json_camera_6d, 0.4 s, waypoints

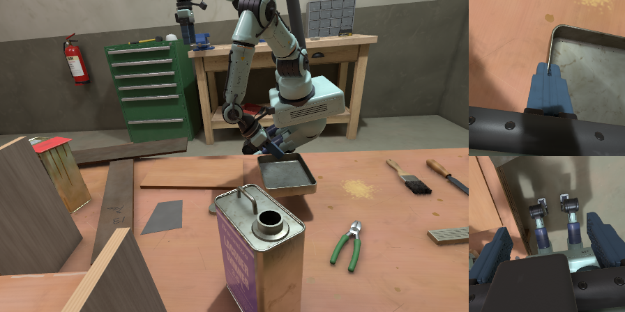R -204 -527 1154, 8 89 45, 9 -46 88, 94. L 155 -8 884, 73 59 34, 5 46 -89, 2. Camera 520, -8 -89 -45
{"right": {"position": [-0.204, -0.527, 1.154], "rotation": [-0.992, 0.031, 0.119, 0.091, -0.457, 0.885], "gripper": 0.094}, "left": {"position": [0.155, -0.008, 0.884], "rotation": [0.685, -0.661, -0.306, 0.045, 0.457, -0.888], "gripper": 0.002}}

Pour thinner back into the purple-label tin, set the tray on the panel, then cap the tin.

{"right": {"position": [-0.204, -0.527, 1.154], "rotation": [-0.992, 0.031, 0.118, 0.091, -0.456, 0.885], "gripper": 0.094}, "left": {"position": [0.184, -0.036, 0.798], "rotation": [0.685, -0.656, -0.318, 0.019, 0.453, -0.892], "gripper": 0.000}}
